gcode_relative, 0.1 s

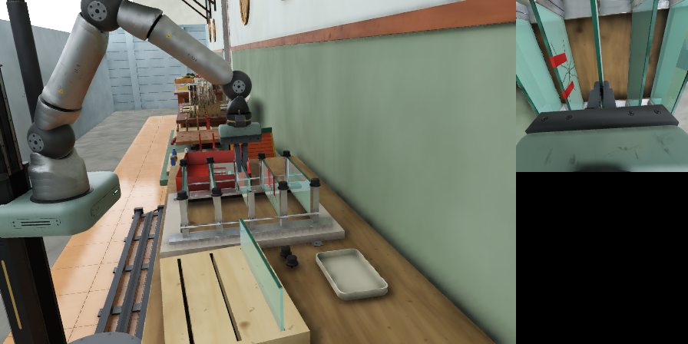R 557 0 950, 0 0 -100, -98 -18 0, 5. Base. Camera 623 -1026 1253, -2 95 -30, 100 1 -4

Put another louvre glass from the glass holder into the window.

G91 G1 X-0.3 Y0.0 Z-8.8 A0.0 B0.0 C0.0 S0.0
